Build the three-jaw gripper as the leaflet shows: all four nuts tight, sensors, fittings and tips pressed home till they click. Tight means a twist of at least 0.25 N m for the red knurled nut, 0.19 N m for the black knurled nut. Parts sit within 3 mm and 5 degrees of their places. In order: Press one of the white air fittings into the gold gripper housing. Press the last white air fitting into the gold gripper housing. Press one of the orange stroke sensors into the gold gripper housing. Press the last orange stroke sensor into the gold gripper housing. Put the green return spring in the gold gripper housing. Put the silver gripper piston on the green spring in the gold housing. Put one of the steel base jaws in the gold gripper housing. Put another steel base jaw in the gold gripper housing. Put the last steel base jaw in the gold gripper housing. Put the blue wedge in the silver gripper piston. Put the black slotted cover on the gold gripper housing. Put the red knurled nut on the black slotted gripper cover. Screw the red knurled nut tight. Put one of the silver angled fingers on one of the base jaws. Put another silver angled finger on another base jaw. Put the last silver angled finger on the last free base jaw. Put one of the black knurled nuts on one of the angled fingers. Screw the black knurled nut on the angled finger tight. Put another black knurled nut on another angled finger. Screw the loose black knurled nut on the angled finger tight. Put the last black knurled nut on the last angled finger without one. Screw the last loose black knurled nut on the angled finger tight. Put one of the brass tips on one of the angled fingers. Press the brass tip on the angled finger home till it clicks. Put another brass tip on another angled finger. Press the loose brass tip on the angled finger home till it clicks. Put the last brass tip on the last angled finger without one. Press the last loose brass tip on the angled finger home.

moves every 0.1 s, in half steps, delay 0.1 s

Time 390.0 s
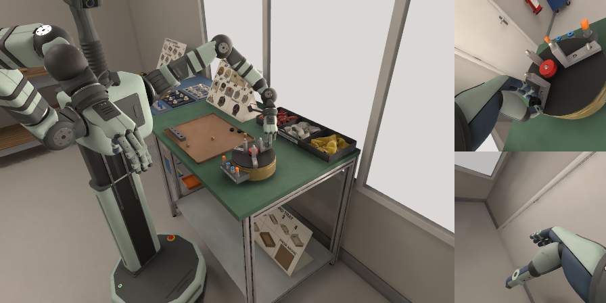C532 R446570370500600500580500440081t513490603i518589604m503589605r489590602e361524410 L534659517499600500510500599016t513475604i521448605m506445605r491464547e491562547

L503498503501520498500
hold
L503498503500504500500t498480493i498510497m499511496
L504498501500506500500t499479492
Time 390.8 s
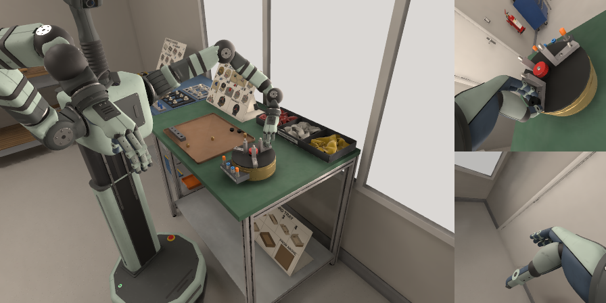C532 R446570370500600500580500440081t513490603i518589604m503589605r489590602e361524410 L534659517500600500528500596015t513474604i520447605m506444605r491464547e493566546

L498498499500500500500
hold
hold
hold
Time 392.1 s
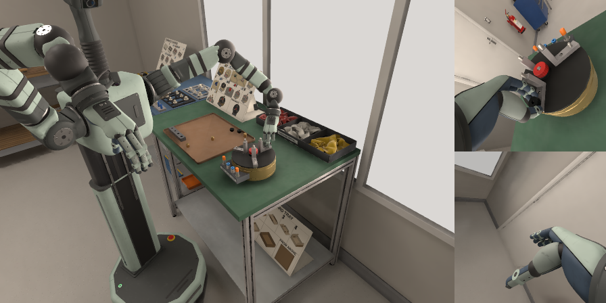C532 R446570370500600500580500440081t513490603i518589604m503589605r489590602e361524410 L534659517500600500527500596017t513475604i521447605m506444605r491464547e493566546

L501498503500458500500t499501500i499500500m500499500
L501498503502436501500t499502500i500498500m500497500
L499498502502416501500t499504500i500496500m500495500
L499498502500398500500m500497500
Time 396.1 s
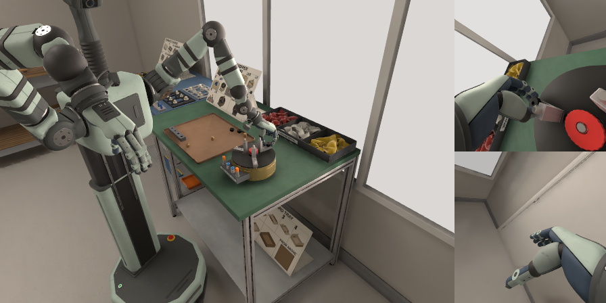C532 R446570369500600500580500440081t513490603i518589604m503589605r489590602e361524410 L534659516500600500400500509015t514475604i520448605m505446605r491465549e484547535

L503498505500556500500t499482493m500508496
L503498505500556500500m500508497r500499499
L503498503498556499500t499481493
L503498503498556499500t499478492i499509497m500509496
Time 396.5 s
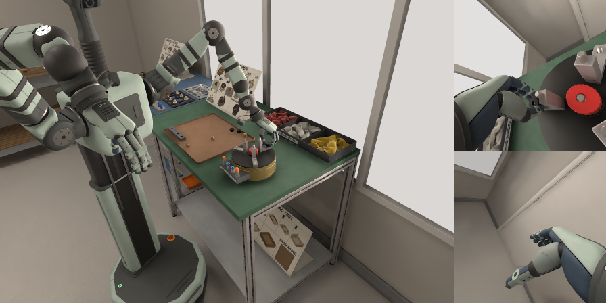C532 R446570369500600500580500440081t513490603i518589604m503589605r489590602e361524410 L534659516499600501410499545016t514476604i520448605m505446605r491464547e484548543

L505498504501554498500t499477491m500510496
L505498504501540498500
L503496503500526500500
L503498503500520500500
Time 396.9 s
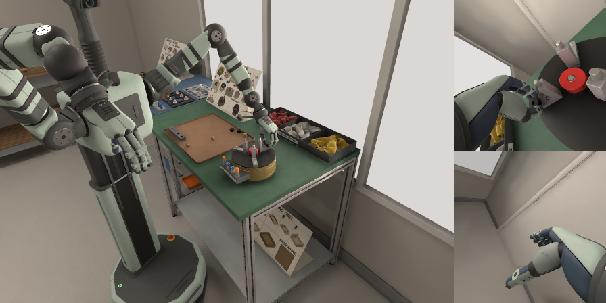C532 R446570370500600500580500440081t513490603i518589604m503589605r489590602e361524410 L534659516500600500432500574016t514475604i520448605m506446605r491464547e485551547

L505498504500518500500
L505496504500518500500
L503498503500518500500
L504498501501520498500t497478492m499509496
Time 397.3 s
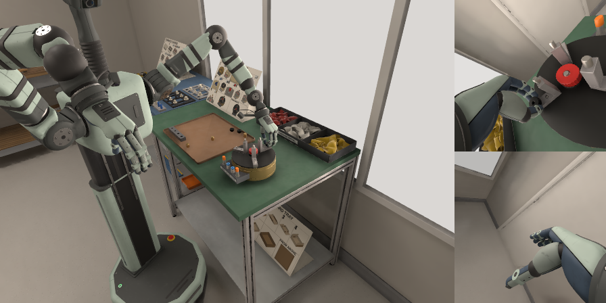C532 R446570369500600500580500440081t513490603i518589604m503589605r489590602e361524410 L534659517500600500444500583016t515475604i520448605m506446605r491464547e486553548

L504498501501520498500
L506498502500518500500
L506498502500518500500
L506498502500518500500t496479492
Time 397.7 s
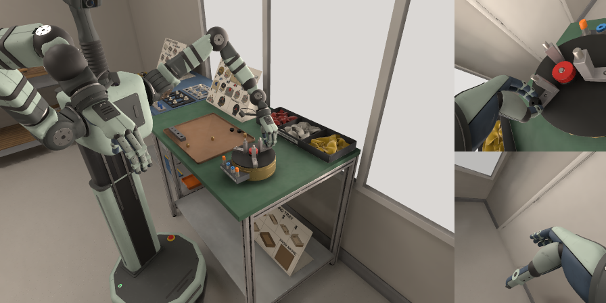C532 R446570369500600500580500440081t513490603i518589604m503589605r489590602e361524410 L534659516500600500457500590016t515475604i520448605m505446605r491464547e487555548

L506498502500522500500
L506498502500534500500
L506498502501544498500
L506498502501538498500
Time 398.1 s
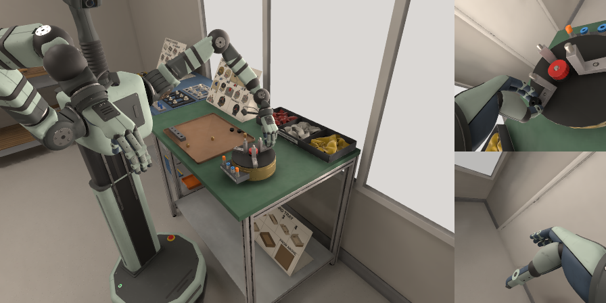C532 R446570369500600500580500440081t513490603i518589604m503589605r489590602e361524410 L534659517500600500474500596016t515475604i520448605m505446605r491464547e489557548

L504498501500528500500
L504498501500522500500
L504498501500520500500
L504498501500518500500
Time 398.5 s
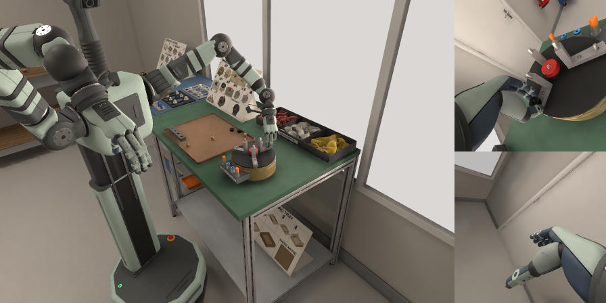C532 R446570369500600500580500440081t513490603i518589604m503589605r489590602e361524410 L534659517500600500496500600016t515475604i520447605m505446605r491464547e491561547

L504498501503518499500t494479491
L504498499503518499500
L504498499500520500500
L504498501500520500500t492479491i498511496m500510496
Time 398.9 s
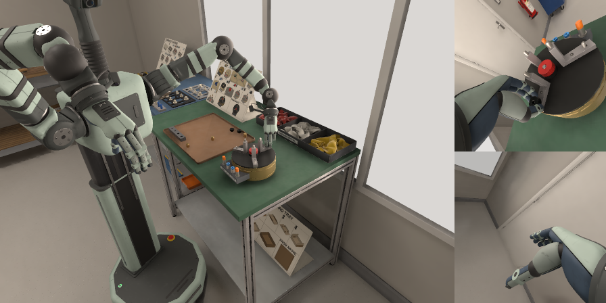C532 R446570370500600500580500440081t513490603i518589604m503589605r489590602e361524410 L534659517500600500510500600015t516474604i521447605m505446605r491464547e492563546

L504498501500520500500
L504498499500518500500
L504498499501516498500
L504498499501512498500
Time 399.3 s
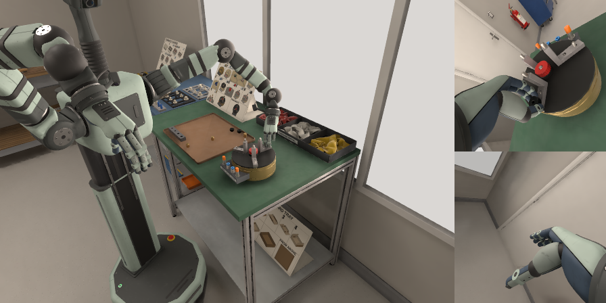C532 R446570370500600500580500440081t513490603i518589604m503589605r489590602e361524410 L534659517500600500523500597015t516474603i521446605m505446605r491464547e493566546

L498500499499494502500
Lt490479491
hold
hold
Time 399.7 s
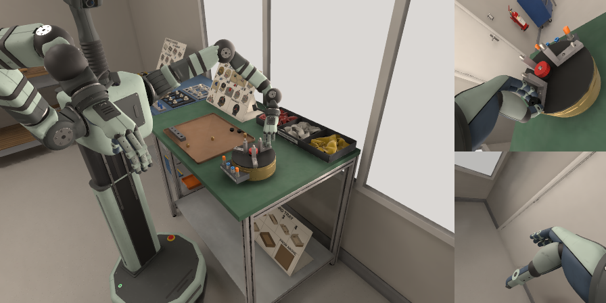C532 R446570370500600500580500440081t513490603i518589604m503589605r489590602e361524410 L534659517499600499523501597015t515474603i521447605m505446605r491464547e493566546

hold
L505496497503500499500t495489497i499505499m500506498
L508496496505498497500t501500500i500499500m500501500
L508496496503490497500t500501500m500499500
L505496497503476499500i500500499
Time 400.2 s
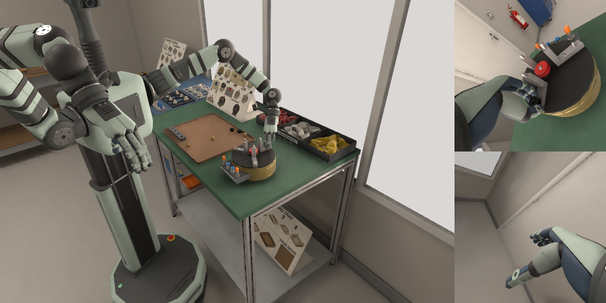C532 R446570370500600500580500440081t513490603i518589604m503589605r489590602e361524410 L534659517500600500522500598017t516475604i521446605m504446605r491464547e493565545

L503498499500456500500t497500500i499500500m500498500
L500498500500436500500i500499500m500498500
L498496499500414500500t497501499i500496500m500496500
L498496499500404500500t497501499m500497500
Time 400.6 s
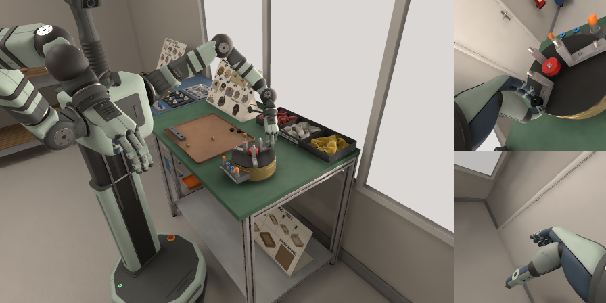C532 R446570370500600500580500440081t513490603i518589604m503589605r489590602e361524410 L535659516500600501490499600021t517478604i521445605m505444605r491464547e490559546

L497498501500424500500
L497498501501456498500t499500499i500499500
L498498499501480498500i500501500
Lt501499500i500501500
